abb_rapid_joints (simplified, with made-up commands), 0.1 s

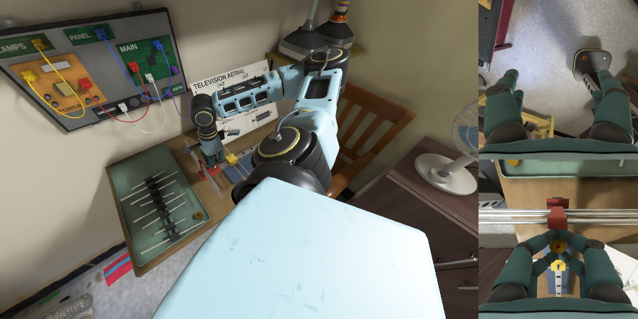R joints 56 100 -72 131 84 -75 64, 320 -374 924, 0 0 -100, 86 -51 0, 0, tips 19 -4 131, 19 7 131, -19 6 130, -19 -6 130. L joints -67 77 94 122 100 -115 110, 304 439 1112, 0 0 -100, 0 -100 0, 112, tips 19 66 131, 19 -66 131, -19 -66 131, -19 66 131. Torso joints 723. Base. Head -66 52. Camera 82 -69 1417, 25 -56 -79, -91 -41 0
T_ROB_R: MoveAbsJ [55.5,99.5,-71.8,131.0,83.6,-74.6,63.7], v10, fine, tool0;
T_ROB_R: g_MoveTo 0.0;
T_ROB_R: Set_thumb [19.2,-4.5,130.9];
T_ROB_R: Set_index [18.6,6.8,131.5];
T_ROB_R: Set_middle [-18.6,5.9,130.2];
T_ROB_R: Set_ring [-18.6,-5.9,130.2];
T_ROB_L: MoveAbsJ [-67.3,76.9,94.1,121.6,100.0,-114.9,110.5], v10, fine, tool0;
T_ROB_L: g_MoveTo 111.7;
T_ROB_L: Set_thumb [18.6,66.0,131.1];
T_ROB_L: Set_index [18.6,-66.1,131.0];
T_ROB_L: Set_middle [-18.6,-66.1,131.0];
T_ROB_L: Set_ring [-18.6,66.1,131.1];
Set_torso [723.2];
Set_base [0.0,0.0,0.0];
Set_head [-66.1,52.0];

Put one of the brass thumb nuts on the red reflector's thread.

T_ROB_R: MoveAbsJ [54.7,99.0,-72.5,130.8,82.4,-73.5,64.1], v40, fine, tool0;
T_ROB_R: Set_thumb [18.9,4.9,126.1];
T_ROB_R: Set_index [18.6,-9.1,123.4];
T_ROB_R: Set_middle [-18.6,-6.6,123.4];
T_ROB_R: Set_ring [-18.6,6.9,123.4];
Set_base [-0.1,0.0,0.0];
